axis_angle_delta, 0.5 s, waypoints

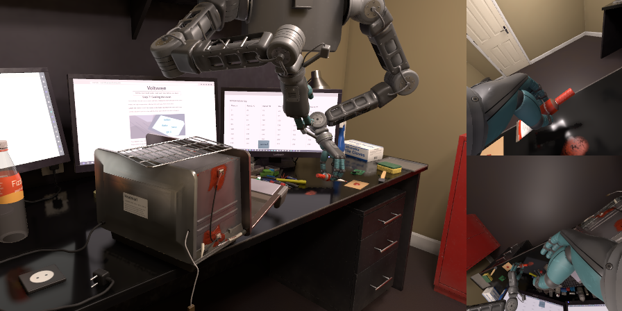R 390 -54 388, -79 54 -29, 27 -12 -96, 52, tips 15 13 125, 24 81 126, 6 80 125, -10 40 66. L 58 162 83, 13 -13 -98, -85 -52 -4, 26, tips 16 -26 124, 24 -66 126, 6 -68 125, -10 -43 56. Base. Camera 1364 -397 522, -96 14 -26, 14 99 2

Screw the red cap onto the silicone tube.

right position: 7.0 1.2 3.9; rotation: 0.81 -0.57 0.09 38.6; gripper: 5.2; thumb: 0.0 0.0 0.0; index: 0.1 0.0 0.0; middle: 0.0 0.0 0.0; ring: 0.0 0.0 0.0
left position: -1.1 1.8 -2.5; rotation: 0.70 0.67 0.26 7.1; gripper: 1.0; thumb: 0.3 -2.8 -1.0; index: -0.2 1.4 -0.4; middle: 0.0 1.4 -0.5; ring: 0.0 0.0 0.0
base: 0.0 0.0 0.0
